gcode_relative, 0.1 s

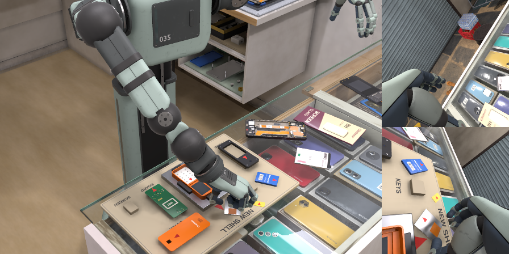R 592 -116 27, -1 1 -100, 64 77 0, 26, tips 13 13 91, 13 66 92, 5 37 63, -8 34 56. L 463 281 317, 0 0 -100, -100 0 0, 81, tips 13 10 103, 18 -89 104, 3 -89 105, -11 -90 102. Base. Camera 1192 -572 818, -69 40 -61, 50 87 0

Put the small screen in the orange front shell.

T1 G91 G1 X0.1 Y0.2 Z-0.8 A0.0 B0.0 C0.6 S26.5
